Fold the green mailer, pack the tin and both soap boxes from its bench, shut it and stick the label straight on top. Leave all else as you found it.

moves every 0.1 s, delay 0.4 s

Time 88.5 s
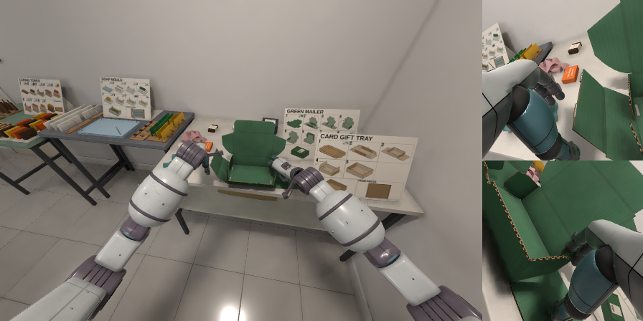C541 R548649400509586550448461576084t517511653i532619654m503613654e620626259 L454635402504598522533519408084t521494653i530390655m506390655e400633279 E504542

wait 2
Lt499504502i500514500m500485500
Lt498511500i501511501
Lt497520497i502515500m500484499
Lt497525493i502515498m500485498
Lt497522492i501515498m500488498
Lt498518492i500515497m500491499
Lt498513493i499514496m500494500
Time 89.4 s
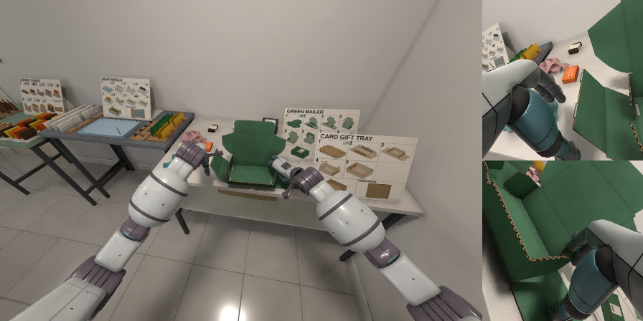C541 R548649401509586550448461576084t517511653i532619654m503613654e620626259 L454635402504598522533519408093t520502654i531401655m505376655e400633278 E504542

Lt499509495i499514495
Li499514495
Li499513494
Li499513493
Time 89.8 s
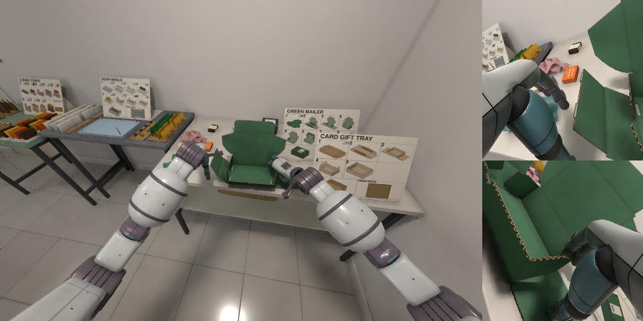C541 R548649401509586550448461576084t517511653i532619654m503613654e620626259 L454635402504598522533519408118t516529645i532421652m505361653e400633278 E504542

Li499512493
Li499512493
Li499511492
hold
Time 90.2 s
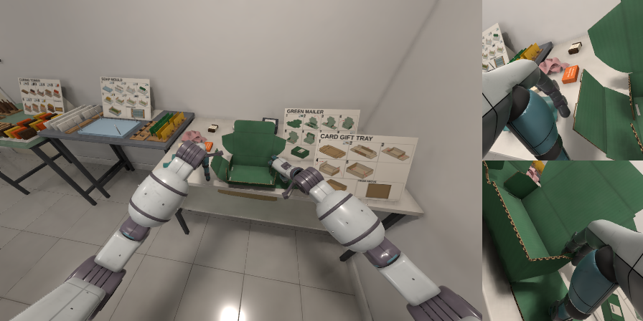C541 R548649401509586550448461576084t517511653i532619654m503613654e620626259 L454635402504598522533519408115t515534642i530439645m505359653e400633278 E504542

Li500504495
Li500502496
Li500502496
Li500501496
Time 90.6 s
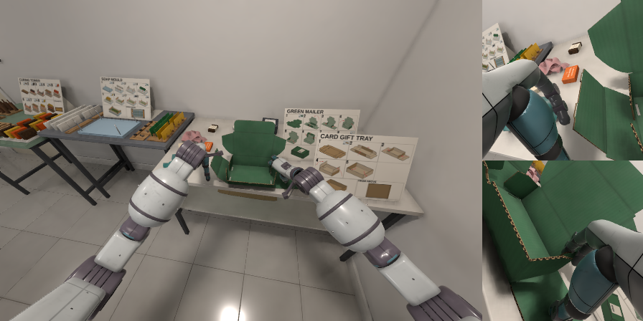C541 R548649401509586550448461576084t517511653i532619654m503613654e620626259 L454635402504598522533519408108t515534642i529454635m505359653e400633278 E504542

Li500501496
Li500501496
Li500501496
Li500501496
Li500501497
hold
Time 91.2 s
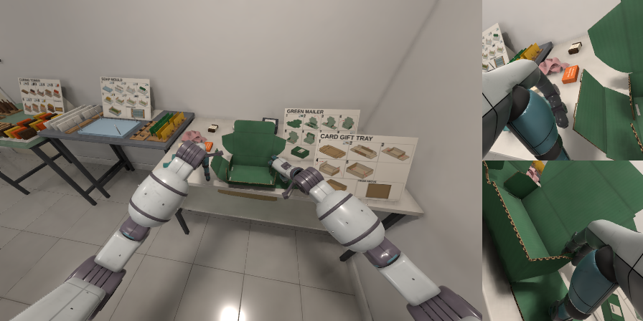C541 R548649401509586550448461576084t517511653i532619654m503613654e620626259 L454635402504598522533519408105t515534642i529459624m505359653e400633279 E504542

L502503502
L513508501501500499500i500500499
L524512499
L529513498502500498500e515508498
L530512498502500497500e515508497
L530511498502500496500e518509497
L531508498502500495500i499500501e519509497
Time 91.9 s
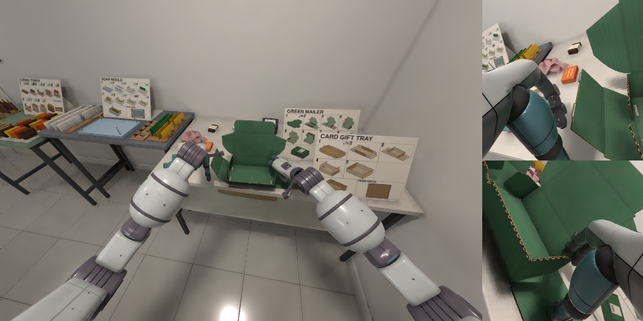C541 R548649401509586550447461576084t517511653i532619654m503613654e620626259 L458637401505597522533519408105t515534642i529460621m505359653e403635278 E504542

L531506498502500494500e519508497
L529505499502500494500e518507497
L518504500
L507504501500500499500i501500501
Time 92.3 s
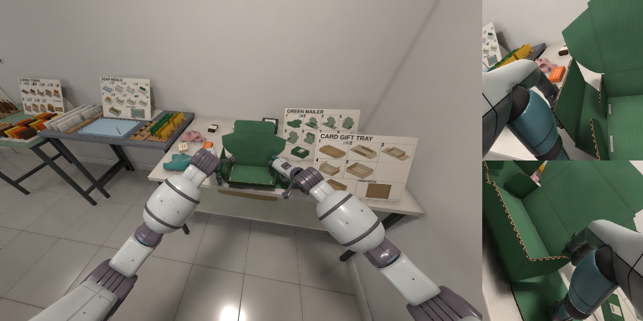C541 R548649400509586550448461576084t517511653i532619654m503613654e620626259 L471641400510596525535521408105t515534642i529459621m505359653e410638277 E504542

L501503502
Li502500500
Lt500495503
Lt502484508i501499500
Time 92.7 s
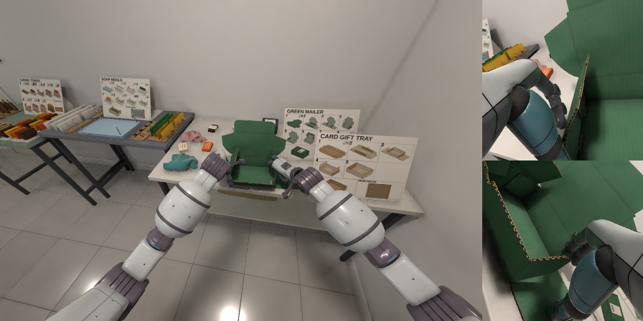C541 R548649401509586550448461576084t517511653i532619654m503613654e619626259 L481642399515595528536521409105t515534642i528460621m505359653e415641276 E504542

Lt503482508i499498501
Lt504480507
Lt504483505
Lt503485503i498500501
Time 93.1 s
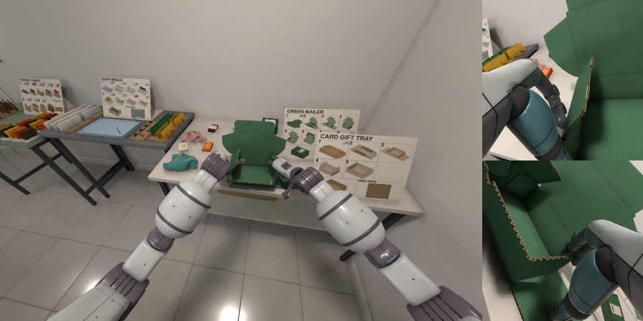C541 R548649401509586550448461576084t517511653i532619654m503613654e620626259 L481642399516595527536520409100t516530645i530460621m505359653e415641276 E504542

Lt503486502i498501501
Lt502488500i499502500
Lt501489499i501502499
hold
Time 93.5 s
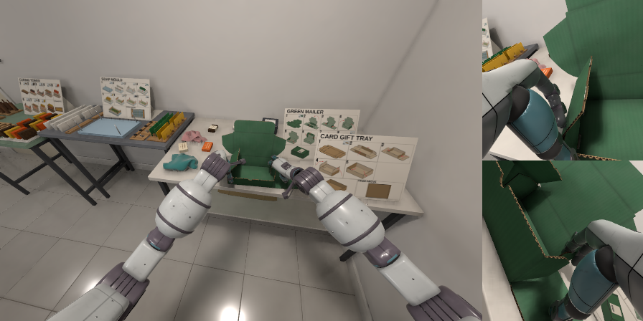C541 R548649401509586550448461576084t517511653i532619654m503613654e620626259 L481642399516595527536520409080t520509653i529459621m505359653e415641276 E504542

hold
hold
hold
L508503500499500497500
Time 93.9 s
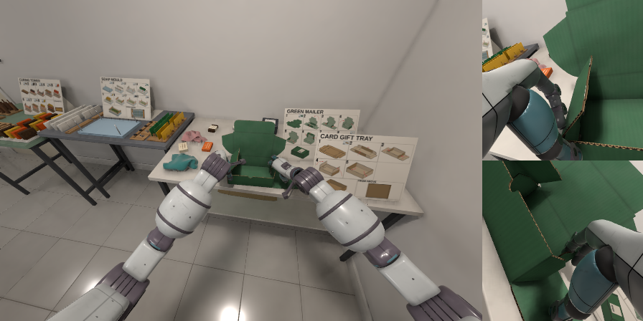C541 R548649401509586550448461576084t517511653i532619654m503613654e620626259 L481642399516595527536520409067t522497653i528460621m505359653e415641276 E504542

L515505499497501494500
L519506499496502492500
L520505500496502491500t499504501i501498501
L519506500496501492500t498501502i501496502
